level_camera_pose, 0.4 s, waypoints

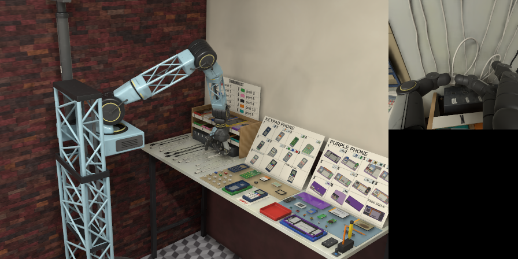R 167 1017 2409, 3 99 17, -59 -12 80, 7, tips 0 -18 159, 30 95 176, 0 13 161, -30 96 176. Camera 1063, 0 34 94, 100 -1 0
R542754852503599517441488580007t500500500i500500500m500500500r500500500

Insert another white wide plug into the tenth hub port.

R548759857511598515428497569000t500511493i500499501m500481489r500499500
